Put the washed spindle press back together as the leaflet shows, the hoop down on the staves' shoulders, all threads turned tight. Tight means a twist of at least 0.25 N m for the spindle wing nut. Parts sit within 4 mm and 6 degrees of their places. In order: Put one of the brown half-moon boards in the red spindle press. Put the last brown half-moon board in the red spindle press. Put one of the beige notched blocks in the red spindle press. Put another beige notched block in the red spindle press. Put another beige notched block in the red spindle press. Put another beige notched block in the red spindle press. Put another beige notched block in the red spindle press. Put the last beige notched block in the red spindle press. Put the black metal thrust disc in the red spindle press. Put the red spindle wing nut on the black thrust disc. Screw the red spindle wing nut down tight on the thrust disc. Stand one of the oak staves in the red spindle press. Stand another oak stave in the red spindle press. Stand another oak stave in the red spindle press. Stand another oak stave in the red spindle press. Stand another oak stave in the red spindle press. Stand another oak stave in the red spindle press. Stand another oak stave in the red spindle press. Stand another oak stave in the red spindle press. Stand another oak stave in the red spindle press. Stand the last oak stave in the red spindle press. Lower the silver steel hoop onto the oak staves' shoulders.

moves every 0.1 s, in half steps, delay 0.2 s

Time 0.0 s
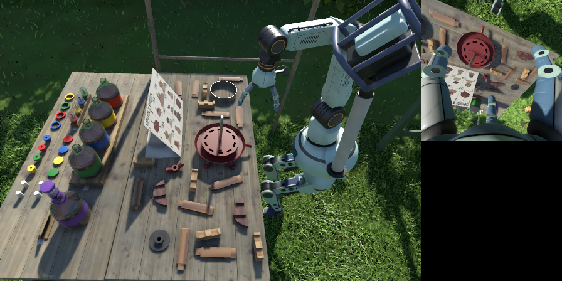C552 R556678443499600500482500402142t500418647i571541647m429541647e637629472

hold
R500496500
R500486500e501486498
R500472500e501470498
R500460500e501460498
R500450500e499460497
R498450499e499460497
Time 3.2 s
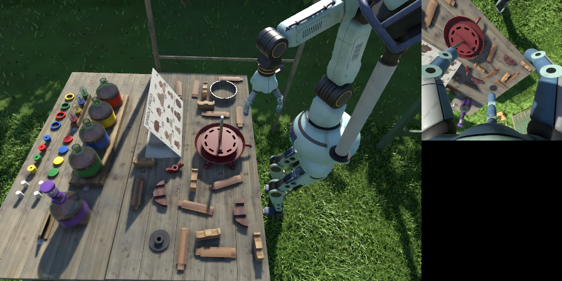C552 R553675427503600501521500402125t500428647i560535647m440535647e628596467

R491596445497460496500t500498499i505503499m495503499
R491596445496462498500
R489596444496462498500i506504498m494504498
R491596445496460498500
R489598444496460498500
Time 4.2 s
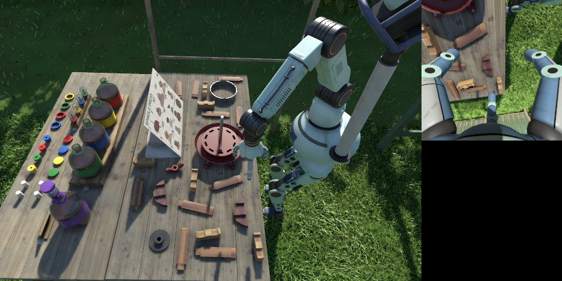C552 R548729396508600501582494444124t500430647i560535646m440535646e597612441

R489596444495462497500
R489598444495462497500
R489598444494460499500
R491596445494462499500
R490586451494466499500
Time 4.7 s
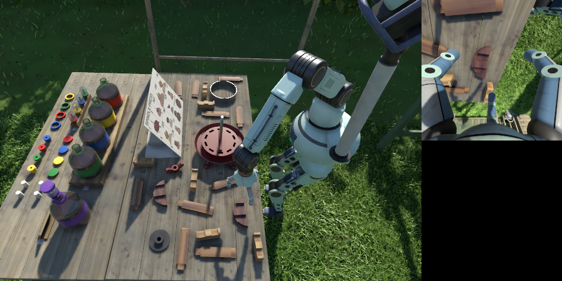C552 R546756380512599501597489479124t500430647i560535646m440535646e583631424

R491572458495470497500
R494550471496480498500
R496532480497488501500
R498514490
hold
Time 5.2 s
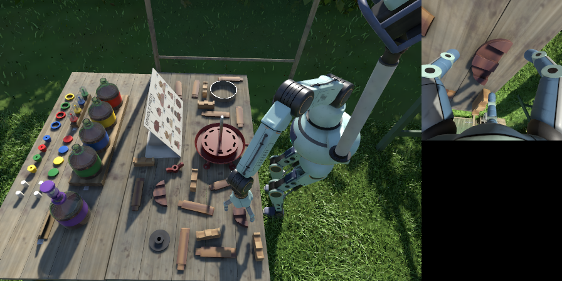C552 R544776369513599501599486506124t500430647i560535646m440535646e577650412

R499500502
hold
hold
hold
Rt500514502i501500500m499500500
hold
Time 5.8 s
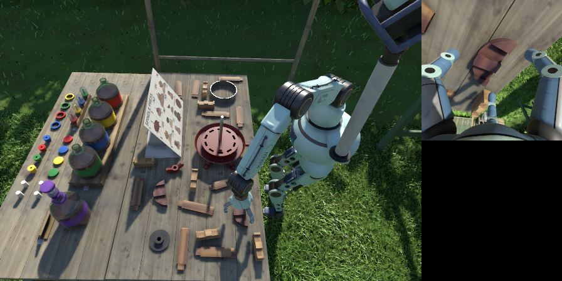C552 R544777368513599500599487507124t500430647i560535646m440535646e577652411

Rt500511501
Rt500507500
hold
Rt500505499
Rt500504499
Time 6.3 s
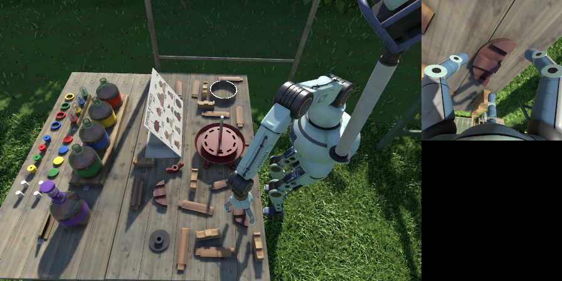C552 R544777368513599500599487507114t500446649i561535646m439535646e577652411

Rt500504499
Rt500504499
Rt500504499
Rt500503499
hold
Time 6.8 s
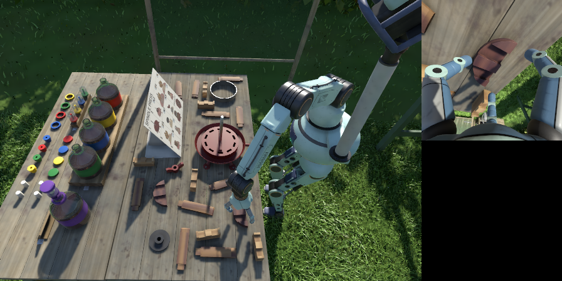C552 R544777368513599500599487507110t500453647i561535646m439535646e577652411

hold
R499506497500498500500
R500516496
R500526496
R498532495
R499530497t500499500
R500520500498500499500
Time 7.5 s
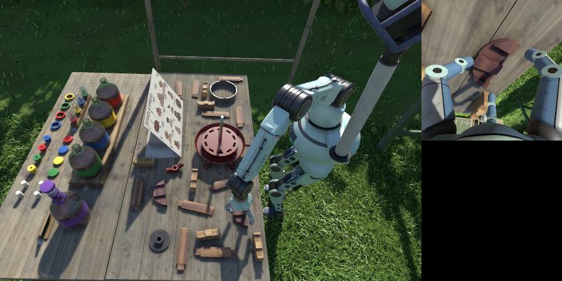C552 R544780367513599501599487508108t500455646i561535646m439535646e576655410

R500510500
hold
hold
hold
hold
Rt500509501
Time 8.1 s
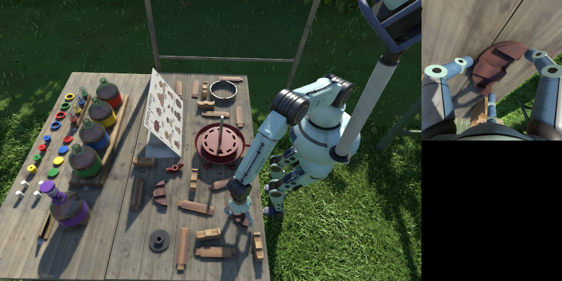C552 R543785367513599500599487508109t500454646i561535646m439535646e575659409

hold
Rt500509500
Rt500511499
Rt500513498
Rt500514497i500499501
Rt500513497i500497501m499497501
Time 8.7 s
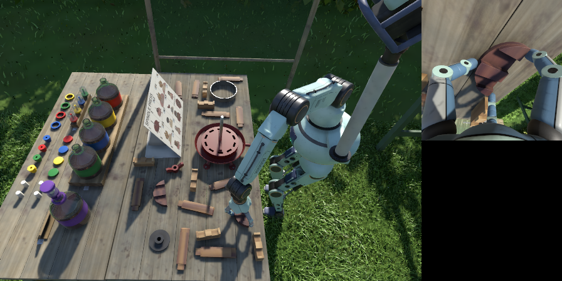C552 R543785367513599500599487508103t500464647i561536646m439536646e575658410

Rt500513497i500493502m499494502
Rt500514496i499491502m500491502
Ri498490502m502490502
hold
hold
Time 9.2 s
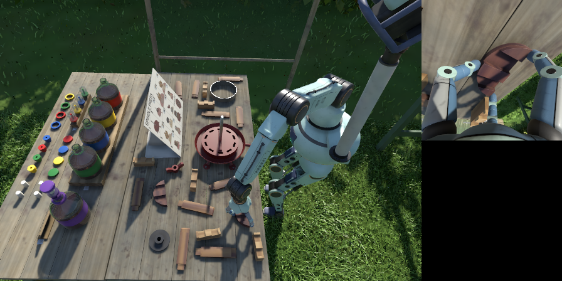C552 R543785367513599500599487508102t500469648i561539647m439538647e575658410

R500494500
R500484504500502500500
R502470514501508498500
R505460527501516498500
R508448544500528496500
R509440560499536493500
R510440576499540493500
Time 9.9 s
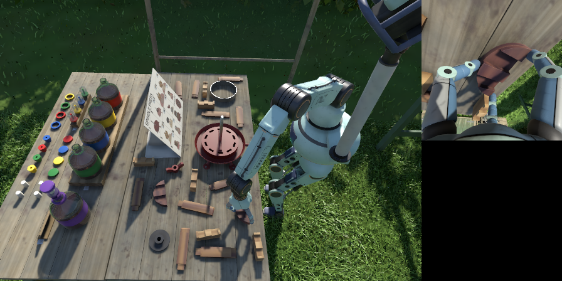C552 R544779370514599499599486502102t500468648i561538647m439538647e576652412

R514448585498540495500
R515460592498536495500
R515470594500530496500
R515478598500524496500
R515482603499520497500
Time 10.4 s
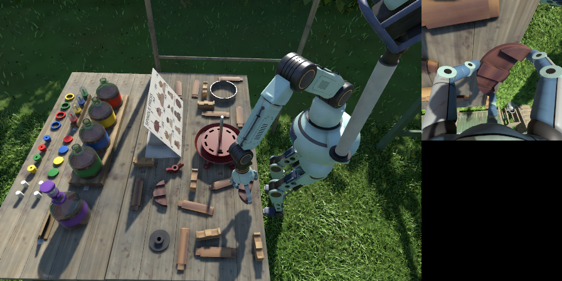C552 R547764391517598491592481467102t500468648i561538647m439538647e577634429

R516486601501522498500
R515486598501526498500
R512488590500528500500
R511490579502526501500
R508494557502520501500
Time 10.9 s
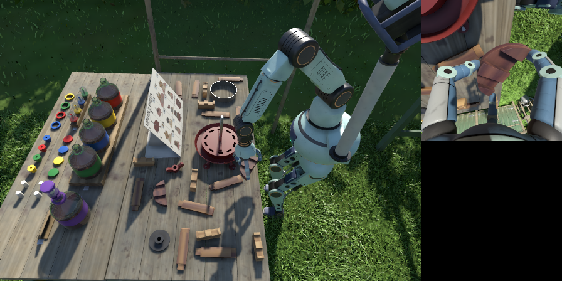C552 R551760418516598486582479447102t500468648i561538647m439538647e579623446

R504496533503514499500
R501498516
R500500504500502500500
R500500500500500500500
hold
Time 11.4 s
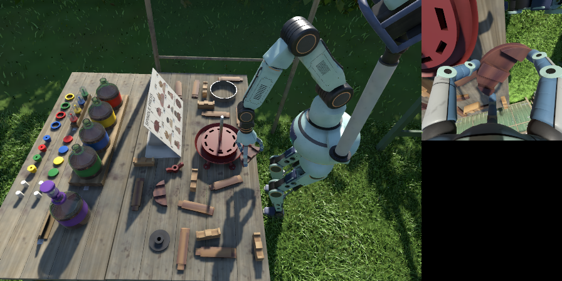C552 R553758432514598484572479434102t500468648i561538647m439538647e581619454

hold
hold
B501502500
B501505501
B502508502
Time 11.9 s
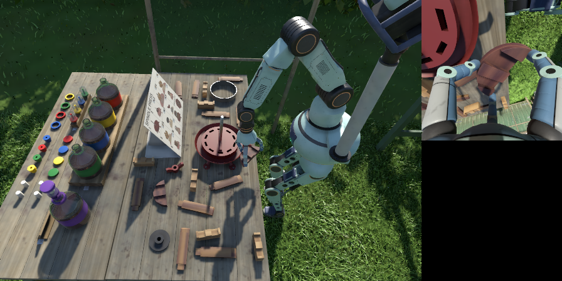C552 R553758432514598484572479434102t500468648i561538647m439538647e581619454

B503512503
B505515504
B506519505
B506522506
B506524506
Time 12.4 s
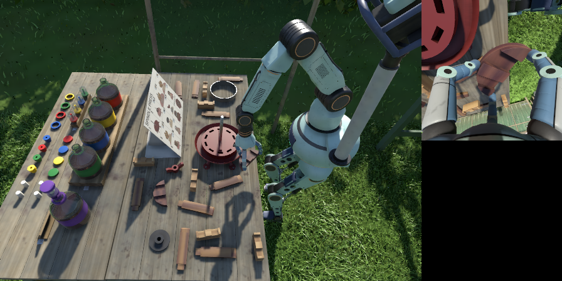C552 R551758425514598484573479435102t500468648i561538647m439538647e579619449

B507527507
B508529507
B509531508
B510533508
B510535509
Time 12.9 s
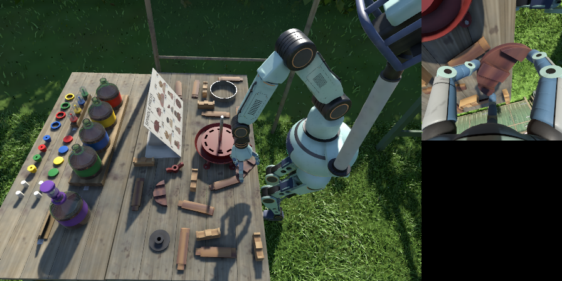C552 R545758409514598485574479436102t500468648i561538647m439538647e573619435

B510536509
B510537509
B510539510
B511539510
B511539510
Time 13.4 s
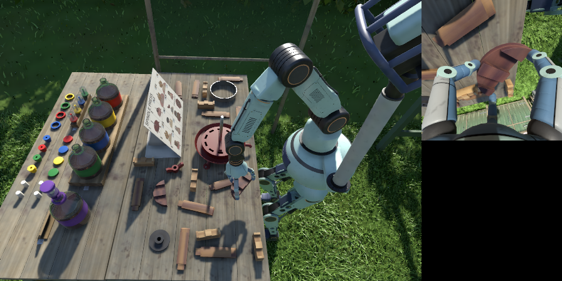C552 R539758388515598485577479439102t500468648i561538647m439538647e566619414

B511538510
B510538509
B510537509
B510536509
B510534509
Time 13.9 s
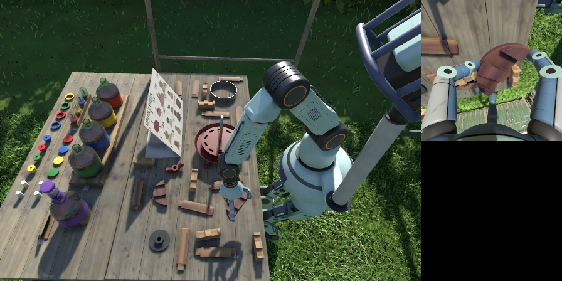C552 R532758364515598486579479442102t500468648i561538647m439538647e558619392

B509533508
B508530508
B508528507
B507526506
B506523506
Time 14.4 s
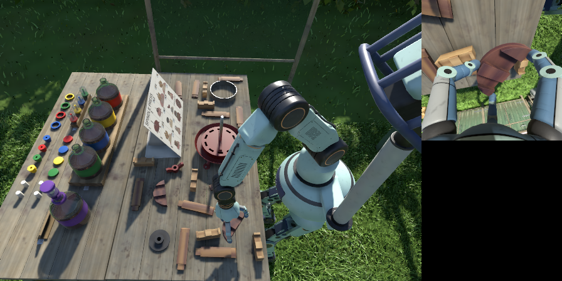C552 R528758343516598487581479445102t500468648i561538647m439538647e553619372

B506520505
B505517504
B504514503
B503510503
B502507502
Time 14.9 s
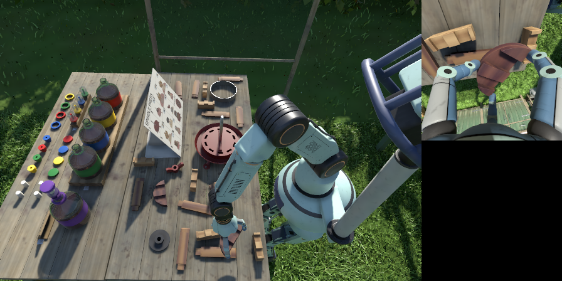C552 R525758331516598487582479446102t500468648i561538647m439538647e549619358

hold
hold
hold
R503498512501508498500
R505498527504518497500
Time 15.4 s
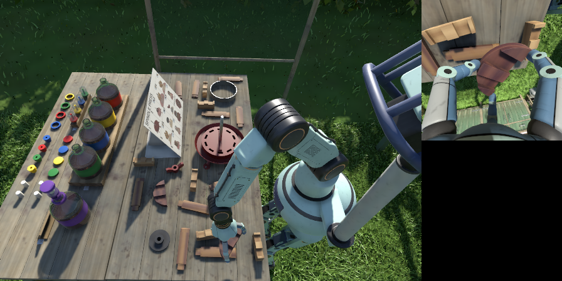C552 R525758328516598487582479446102t500468648i561538647m439538647e549619355

R510498552505532494500
R513496573507544490500
R516494590509554486500
R519494603511562483500
R520494610508568484500
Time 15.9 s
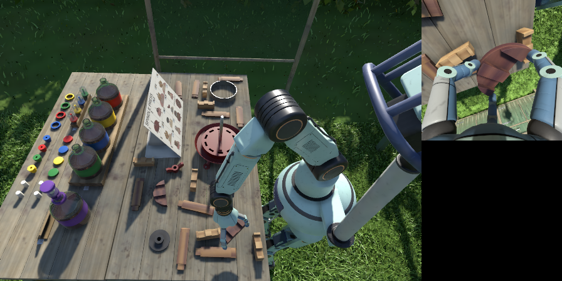C552 R527757341518597486562478425102t500468648i561538647m439538647e549618361

R520496610504570487500
R523496609501570489500
R522498611502574492500
R523498609503574495500
R523498609501576498500
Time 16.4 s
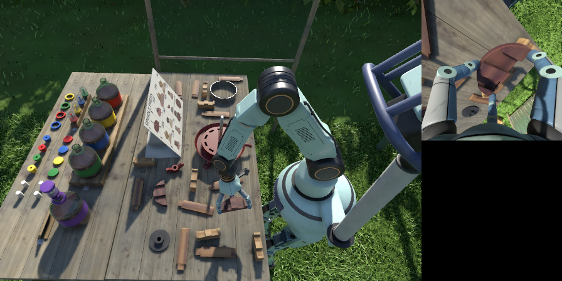C552 R533756371518595476500475403102t500468648i561538647m439538647e550615380

R523500609500578500500
R523500609501576498500
R523500609501576498500
R522500606501576498500
R522500606501576498500
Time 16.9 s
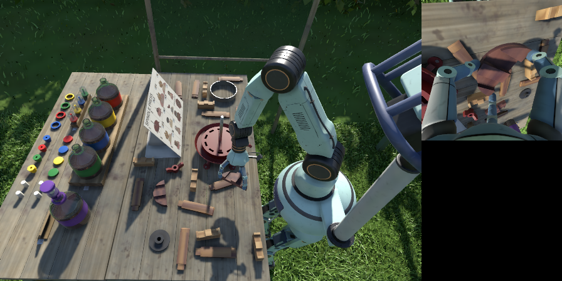C552 R539756401499595468435475428102t500468648i561538647m439538647e557614401

R521500608501576498500
R516500605504568500500
R510502607507560499500
R500504605512544499500
R490506604519530498500
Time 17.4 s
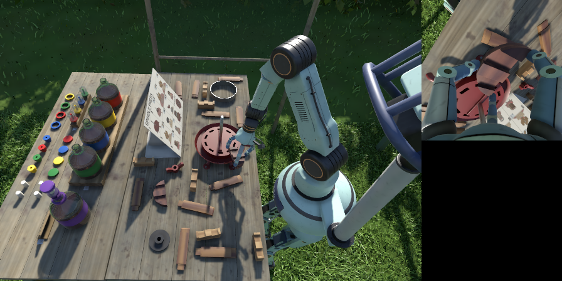C552 R543756431479595477404476487102t500468648i561538647m439538647e567614418

R480510597521516497500
R472514584521506497500
R472518562516502499500
R474522541512500499500
R479520521507500499500
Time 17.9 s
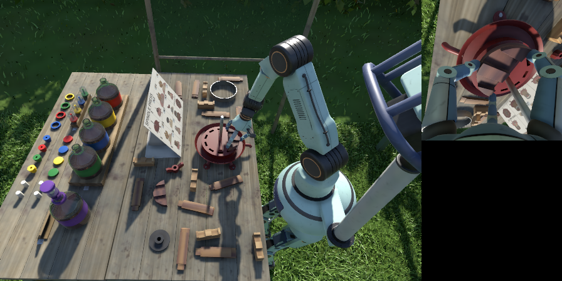C552 R539759457478597496403478503102t500468648i561538647m439538647e568619425

R488514506504500500500
R494506499
hold
hold
hold
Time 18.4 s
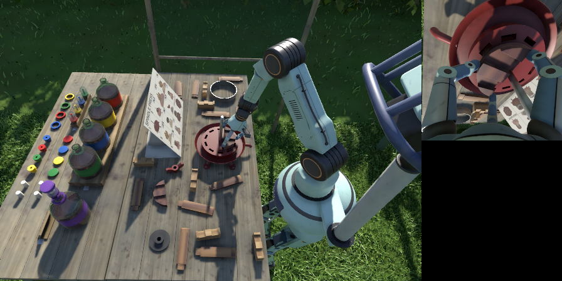C552 R536763461478598500402478503102t500468648i561538647m439538647e564623428

hold
R493502501502498501500
R486504502
R488502501
R495502502
R497506501
R500510500
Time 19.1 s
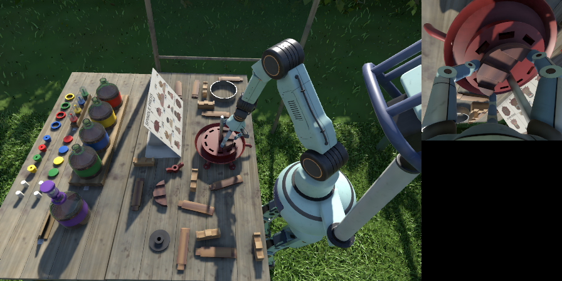C552 R534763461478597501403478502102t500468648i561538647m439538647e563623428

R500510500
R500506500
hold
hold
Rt500497500i500500501m500500501
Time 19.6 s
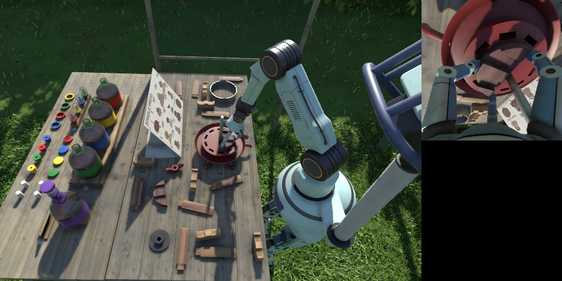C552 R533765462478597501403478502102t500468648i561538647m439538647e562625429

Rt500496500i503502500m497502500
Rt500495500
Rt500498500i505502499m495502499
R500502500t500501500i505502499m495502499
Rt500503499i506501498m494502498
Ri506501498m494502498
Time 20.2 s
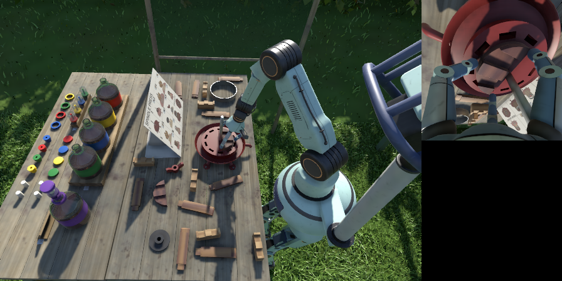C552 R533765462478597501403478502110t500463648i565540647m435540647e562625429

Rt500502499m495501499
Rt500502499i503501499m496501499
Ri503501499m496501499
Rt500502499m497502499
Ri502501499
R503498499i502502499
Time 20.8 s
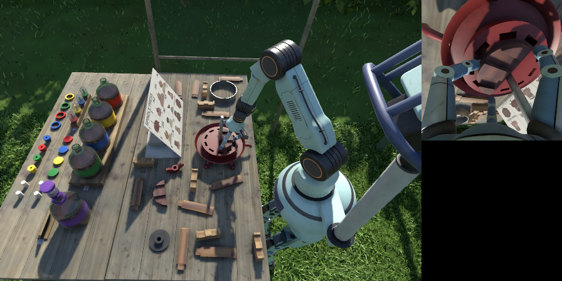C552 R533765462478597501403478502120t500467646i573542645m425543645e562625429

R504492500t500501499
R507486499t500501499
R509476500i501500500
R509466500t500501500
R506470501
R502478501
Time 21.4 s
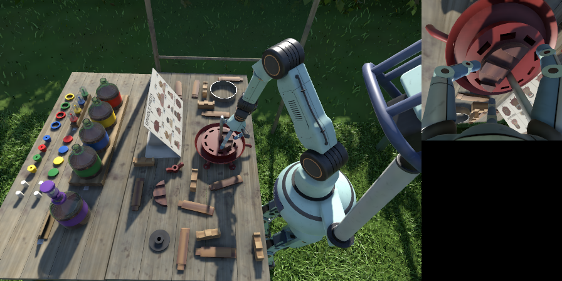C552 R535762461478597501403478502122t500469645i576544644m424544644e564623427

R500490500
hold
hold
R505494489496506500500t500462502i483490503m516490503
R512488475491514500500t500461502i484491503
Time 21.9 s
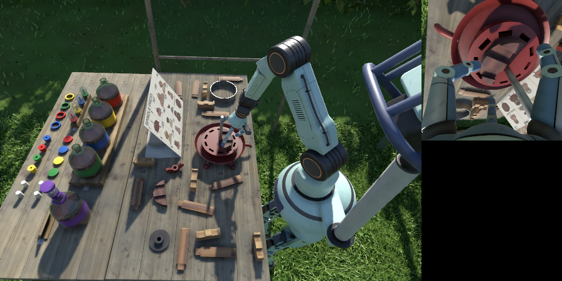C552 R536757462478597501403478502122t500470645i576544644m424544644e566619425

R522478455485528499500t500470499m511493501
R528470438477540498500
R529464421471548495500
R525462412470556494500t500499500
R502466414471560491500
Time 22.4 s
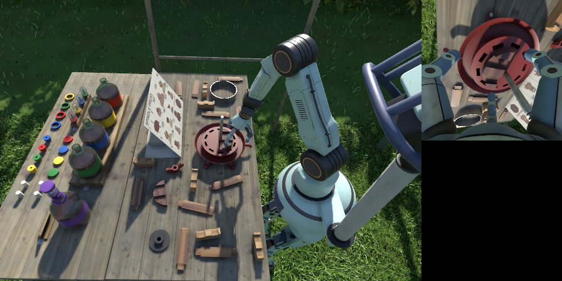C552 R539754454477597496404479519123t500432647i561535647m439535647e570614420

R475472419476560486500
R444478422479560483500
R423482425484562483500
R414486430487564480500
R410486430489564481500
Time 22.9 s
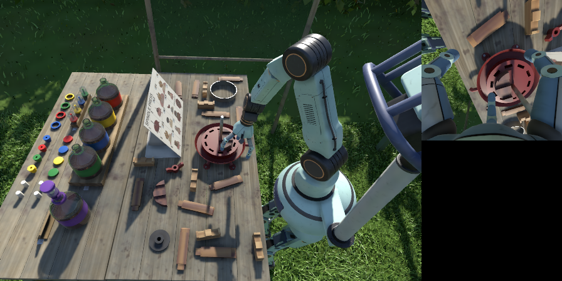C552 R537744429480597483432499573124t500430647i561535647m439535647e572607406

R407486431491562482500
R408490433491564482500
R406502441494564481500
R405516449496564480500
R404534460500564482500
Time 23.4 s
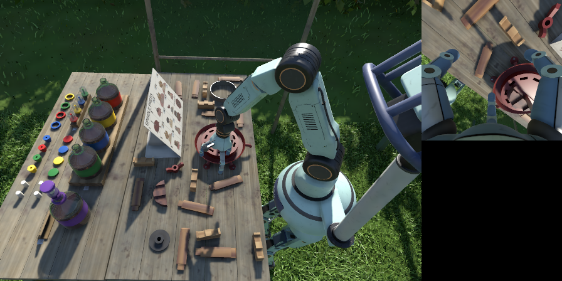C552 R513741409488598483487515598124t500430647i561535647m439535647e563608395

R404550469504564482500
R404560478506564483500
R404564482508562484500
R404566482511562486500
R404566482513564486500
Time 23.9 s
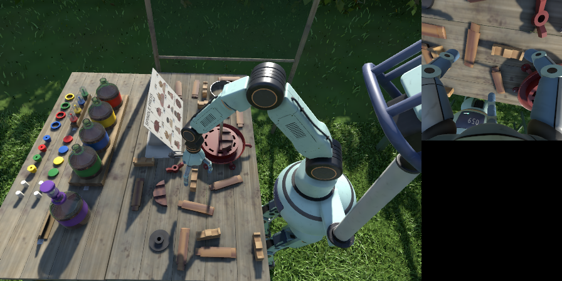C552 R487751399498599489547511588124t500430647i561535647m439535647e543622391

R404568482513564486500
R406568483514562489500
R416560486515556492500
R430550488512546493500
R449536491509534495500
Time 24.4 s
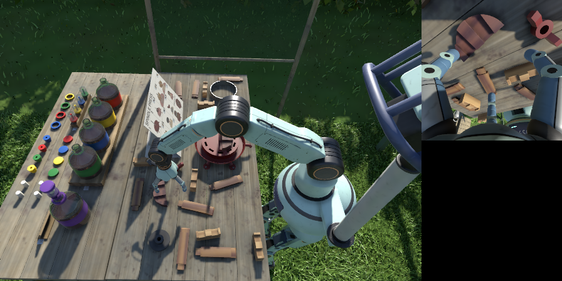C552 R462768394509600498588493547124t500430647i561535647m439535647e522651387

R469524496507522499500
R486512497
R496504500
hold
hold
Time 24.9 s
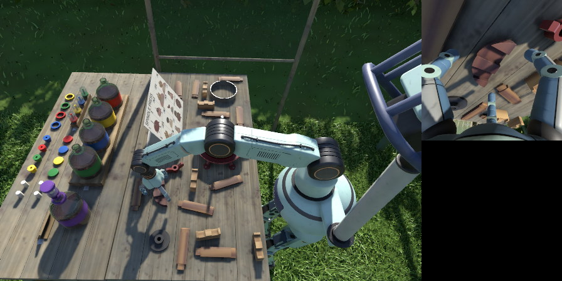C552 R450777392514599503597486520124t500430647i561535647m439535647e515671384

R500500500
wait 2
Rt500514502i501500500
hold
Rt500512502
Rt500507500
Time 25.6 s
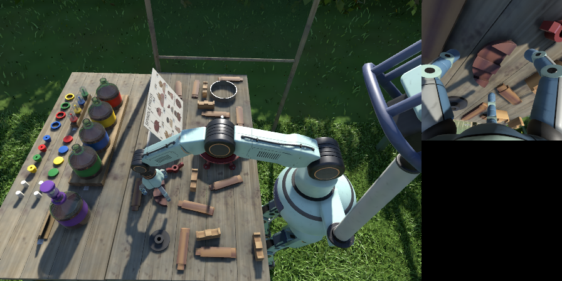C552 R449777392513599503597486520122t500434647i561535647m439535647e515671384

hold
Rt500504499
Rt500504499
Rt500504499
Rt500504499
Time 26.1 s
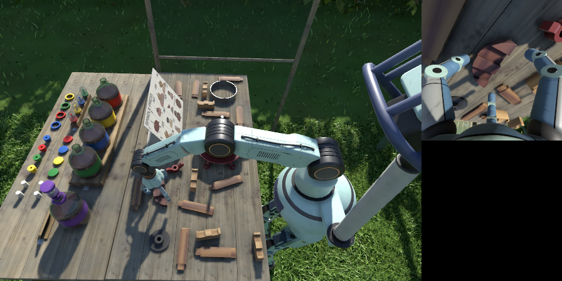C552 R449777392513599503597486520113t500448648i561535647m439535647e515670384

Rt500504499
Rt500503499
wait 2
R500506496500502500500
R501514494
R502524492t500499500
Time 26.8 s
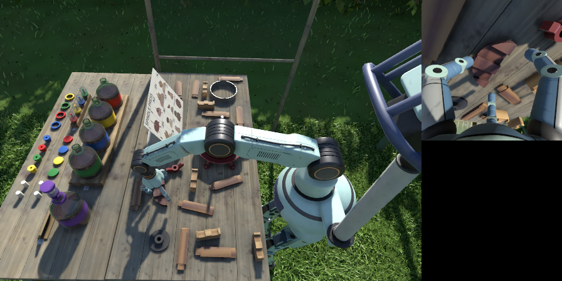C552 R449777392513599503597486520108t500455646i561535647m439535647e515670384

R501532494
R502530496
R501520498
R500510500
hold
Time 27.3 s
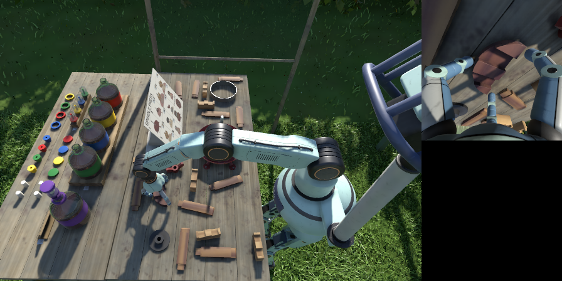C552 R450784391513599503597486519108t500454646i561535647m439535647e514675383

hold
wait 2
Rt500509501
hold
Rt500509501
Rt500511499
